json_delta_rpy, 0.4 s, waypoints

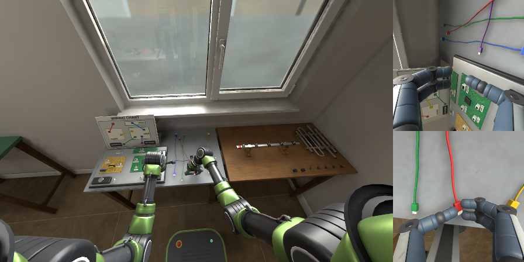R 506 -19 781, 0 -1 -100, 25 -97 1, 4, tips 0 -10 127, 12 12 131, -12 12 130. L 582 174 896, 76 -1 -64, -64 1 -76, 22, tips 0 20 129, 12 -19 131, -12 -19 131. Base. Camera 112 -5 1668, 67 -5 -74, -7 -100 0

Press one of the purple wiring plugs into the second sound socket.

{"right": {"position": {"x": 22.9, "y": -32.9, "z": 25.9}, "rotation": {"roll": -8.3, "pitch": -2.0, "yaw": 12.9}, "grip": 0.00, "thumb": {"thumb_x": 0.0, "thumb_y": 3.0, "thumb_z": -0.3}, "index": {"index_x": 0.0, "index_y": -6.9, "index_z": -4.2}, "middle": {"middle_x": 0.0, "middle_y": -5.3, "middle_z": -3.6}}, "left": {"position": {"x": 0.1, "y": 0.0, "z": -0.1}, "thumb": {"thumb_x": 0.0, "thumb_y": 0.1, "thumb_z": 0.6}, "index": {"index_x": 0.0, "index_y": -0.3, "index_z": 0.1}, "middle": {"middle_x": 0.0, "middle_y": -0.3, "middle_z": 0.1}}, "base": {"forward": 0.1, "left": 0.1, "turn_left": 0.0}}
